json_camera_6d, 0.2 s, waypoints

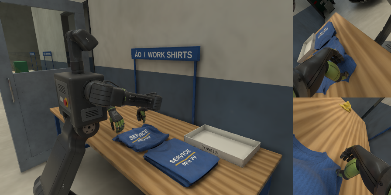R -41 184 1416, 3 96 27, -61 -20 77, 40, tips 15 19 124, 21 74 125, 4 75 125, -13 75 121, -28 77 109. L -221 232 1264, 3 96 27, -65 -19 73, 41, tips 15 -19 124, 21 -75 125, 4 -75 125, -13 -75 121, -28 -77 109. Base. Camera 619, -3 -96 -26
{"right": {"position": [-0.041, 0.184, 1.416], "rotation": [-0.791, 0.186, -0.583, -0.611, -0.201, 0.766], "gripper": 0.040, "thumb": [0.015, 0.019, 0.124], "index": [0.021, 0.074, 0.125], "middle": [0.004, 0.075, 0.125], "ring": [-0.013, 0.075, 0.121], "little": [-0.028, 0.077, 0.109]}, "left": {"position": [-0.221, 0.232, 1.264], "rotation": [-0.757, 0.195, -0.624, -0.653, -0.185, 0.734], "gripper": 0.041, "thumb": [0.015, -0.019, 0.124], "index": [0.021, -0.075, 0.125], "middle": [0.004, -0.075, 0.125], "ring": [-0.013, -0.075, 0.121], "little": [-0.028, -0.077, 0.109]}, "base": [0.000, 0.000, 0.000]}

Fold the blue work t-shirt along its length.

{"right": {"position": [-0.039, 0.193, 1.412], "rotation": [-0.791, 0.187, -0.582, -0.611, -0.201, 0.766], "gripper": 0.039, "thumb": [0.015, 0.019, 0.124], "index": [0.021, 0.074, 0.125], "middle": [0.004, 0.074, 0.125], "ring": [-0.013, 0.074, 0.121], "little": [-0.028, 0.076, 0.109]}, "left": {"position": [-0.216, 0.238, 1.270], "rotation": [-0.757, 0.195, -0.624, -0.653, -0.185, 0.734], "gripper": 0.029, "thumb": [0.015, -0.025, 0.123], "index": [0.021, -0.073, 0.125], "middle": [0.004, -0.073, 0.125], "ring": [-0.013, -0.073, 0.121], "little": [-0.028, -0.075, 0.109]}, "base": [0.000, 0.000, 0.000]}
